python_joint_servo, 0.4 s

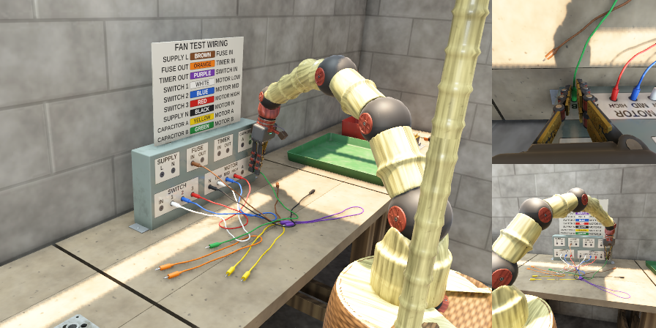R joints 32 43 19 53 6 57 -36, 730 -401 75, 17 0 -99, -3 100 0, 11. Torso joints 129. Base. Camera -177 928 681, 55 -76 -35, -80 -60 4
arm.servo_j([0.551, 0.754, 0.326, 0.931, 0.107, 0.987, -0.634])
arm.gripper.move(0.011)
torso.move(0.129)
base.move(0.000, 0.000, 0.000)

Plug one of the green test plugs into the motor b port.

arm.servo_j([0.551, 0.750, 0.328, 0.932, 0.114, 0.977, -0.637])
arm.gripper.move(0.034)
